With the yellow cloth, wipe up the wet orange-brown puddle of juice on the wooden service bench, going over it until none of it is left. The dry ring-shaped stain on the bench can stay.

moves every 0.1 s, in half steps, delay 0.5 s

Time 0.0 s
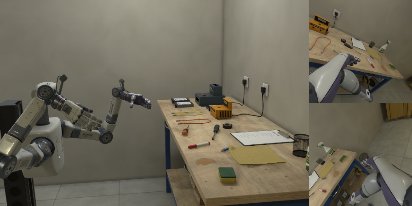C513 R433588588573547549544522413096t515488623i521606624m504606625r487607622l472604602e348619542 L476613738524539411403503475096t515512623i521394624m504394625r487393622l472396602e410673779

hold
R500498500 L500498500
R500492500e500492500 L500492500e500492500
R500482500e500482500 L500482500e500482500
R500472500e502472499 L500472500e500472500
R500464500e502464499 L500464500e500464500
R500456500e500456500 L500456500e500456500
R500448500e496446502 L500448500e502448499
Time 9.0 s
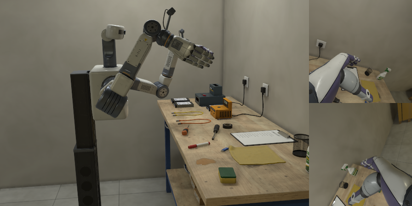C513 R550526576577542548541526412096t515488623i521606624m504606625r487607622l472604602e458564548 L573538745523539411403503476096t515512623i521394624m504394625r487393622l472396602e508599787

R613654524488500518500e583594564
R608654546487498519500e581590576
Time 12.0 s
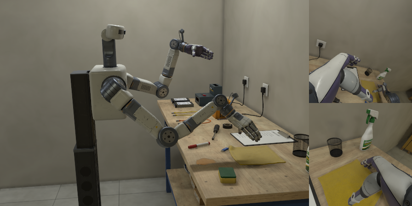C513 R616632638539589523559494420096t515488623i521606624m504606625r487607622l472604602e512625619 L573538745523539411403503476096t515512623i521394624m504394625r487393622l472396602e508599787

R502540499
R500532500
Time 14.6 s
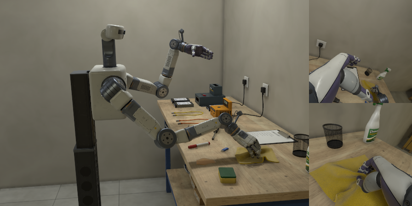C513 R623654637540589521559492419003t517545619i521561624m504564623r489585621l473568609e510628622 L573538745523539411403503476096t515512623i521394624m504394625r487393622l472396602e508599787

Rt502516493i500486495l500498500
R498512501i500485495m500495498l500498500
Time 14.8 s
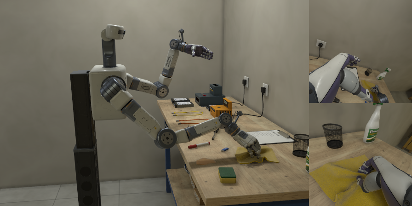C513 R623654637540589521559493419002t517545619i521561624m504562623r489585621l473565609e510628622 L573538745523539411403503476096t515512623i521394624m504394625r487393622l472396602e508599787

R498504501t502517492m500494498l500497500
R498492501i499484494
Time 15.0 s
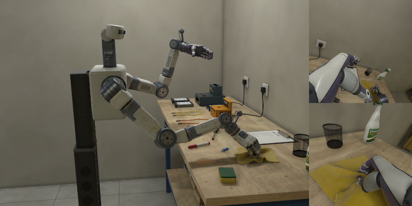C513 R623654637540589521559492419001t516545619i520561624m504562623r489584621l473563609e510628622 L573538745523539411403503476096t515512623i521394624m504394625r487393622l472396602e508599787

R501472502t501518491r499496501
R501446502r499496500e514484492
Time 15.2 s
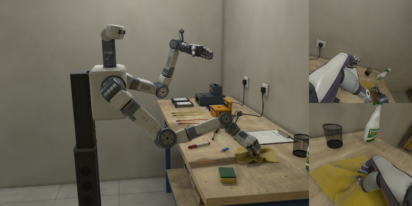C513 R623654637540589521559493419001t517545620i521561624m504561624r489584621l473562609e510628622 L573538745523539411403503476096t515512623i521394624m504394625r487393622l472396602e508599787

R500418500r500496500
R497400499m501494498r500496500
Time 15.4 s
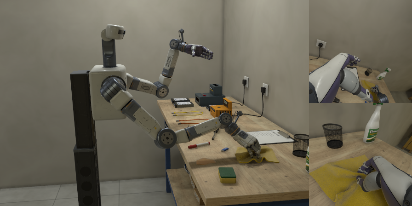C513 R623654637540589521559493419001t517545620i522561625m504561624r489584621l473562609e510628622 L573538745523539411403503476096t515512623i521394624m504394625r487393622l472396602e508599787

R490390498r500496500l500499500
R478390494i498483494r500496500
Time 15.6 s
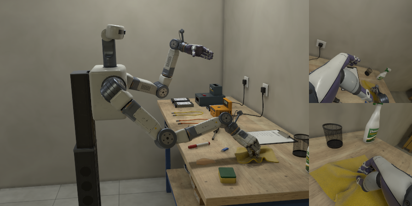C513 R622653637539589522559494419000t517545620i522561625m504560624r488581621l473560609e510628622 L573538745523539411403503476096t515512623i521394624m504394625r487393622l472396602e508599787

R464404492r500496500
R458426490i499483494r500496500
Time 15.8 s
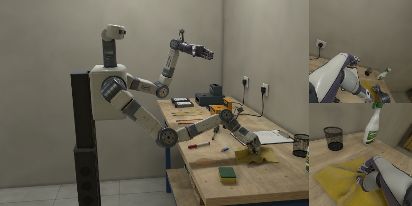C513 R623647637539589522559494419000t517545620i522561625m504560624r488579621l473559609e511627622 L573538745523539411403503476096t515512623i521394624m504394625r487393622l472396602e508599787

R464452492t502519491r500496500
R478476494i500483494m500494498r500496499l499499500
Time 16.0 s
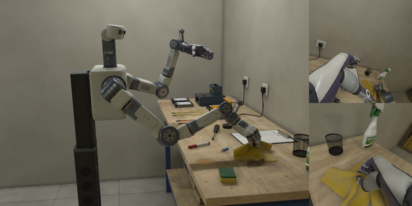C513 R622637637540589522559494419000t517545620i522561625m504560624r488576621l473559609e513624621 L573538745523539411403503476096t515512623i521394624m504394625r487393622l472396602e508598787

R491492500501500502500t502519490
Rt502520490i499482493m500493497r500497500
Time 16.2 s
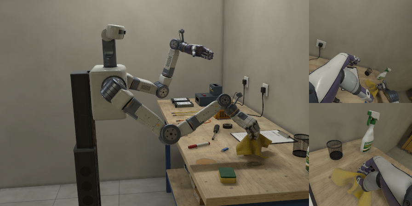C513 R620627636540589522559494419000t517545620i521561625m504559624r488574621l473559609e514622620 L573538745523539411403503476096t515512623i521394624m504394625r487393622l472396602e508598787

Ri499481493l500499500
hold
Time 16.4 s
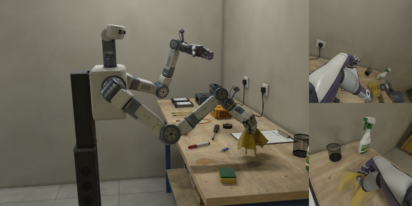C513 R616620635540589522559494419000t517545621i521561625m504559624r488572621l473558609e515622619 L573538745523539411403503476096t515512623i521394624m504394625r487393622l472396602e508599787

Rm501493497r500497500
Rl500499500
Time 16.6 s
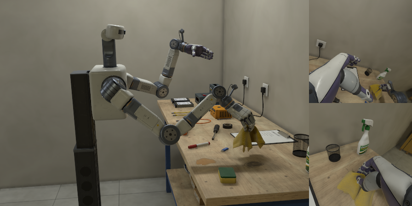C513 R614619635539589522559494419000t517545621i521561625m504560624r488569621l473558609e514622618 L573538745523539411403503476096t515512623i521394624m504394625r487393622l472396602e508599787

hold
Rr500498500
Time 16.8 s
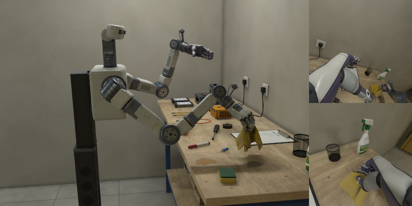C513 R614619635539589523558495419000t517545621i521561625m504559624r488568621l472558609e514622618 L573538745523539411403503476096t515512623i521394624m504394625r487393622l472396602e508599787

Rt501521489r500498500
Rr500498500
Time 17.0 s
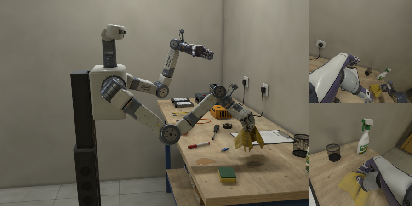C513 R614619635539589523559495419000t517545621i522561626m504559624r488567621l472557609e514622618 L573538745523539411403503476096t515512623i521394624m504394625r487393622l472396602e508599787

Rm500492497r500497499
hold
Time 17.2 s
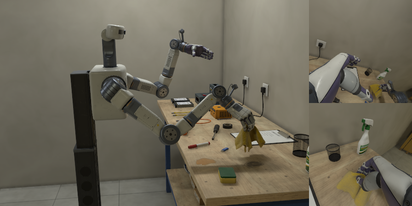C513 R614619635539589523559495419000t518545621i522560626m504559624r488565621l472556609e514622618 L573538745523539411403503476096t515512623i521394624m504394625r487393622l472396602e508599787

hold
Rr500499500
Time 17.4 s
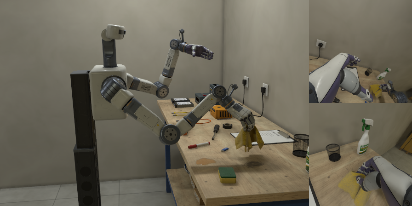C513 R614619635539589523559495419000t518545621i522560626m504559625r488564621l472556609e514622618 L573538745523539411403503476096t515512623i521394624m504394625r487393622l472396602e508599787

Ri498481492
Rl500499500
